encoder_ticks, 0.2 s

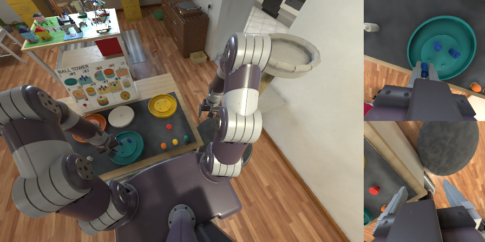R joints 24 19 21 119 0 22 0, 345 -316 921, 0 0 -100, -41 -91 0, 94. L joints 11 20 34 115 -4 12 4, 343 247 867, -1 1 -100, 21 -98 -1, 19. Torso joints 710. Base. Camera 5 -24 1570, 48 -17 -86, -34 -94 0
2322,2262,2283,3401,2046,2294,2049,94,2176,2273,2430,3360,2006,2180,2096,19,710,0,0,2048

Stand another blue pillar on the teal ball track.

2322,2262,2283,3401,2047,2294,2047,94,2149,2274,2431,3362,2043,2175,2054,0,710,0,0,2048
